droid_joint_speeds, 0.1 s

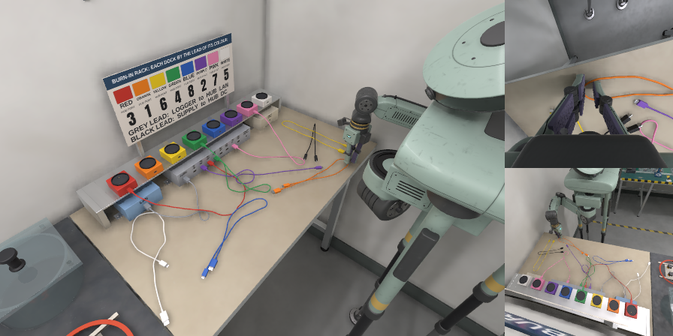R joints 119 94 -67 138 110 -102 -143, 416 -228 879, 0 0 -100, 25 97 0, 14. Torso joints 582. Base. Camera 150 638 1582, 49 -56 -67, -76 -66 -1

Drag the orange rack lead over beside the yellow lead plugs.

[-0.09, 0.59, 0.04, -0.01, 0.40, 0.44, 0.75, 0.88, 0.003, 0.000, 0.000, 0.00]
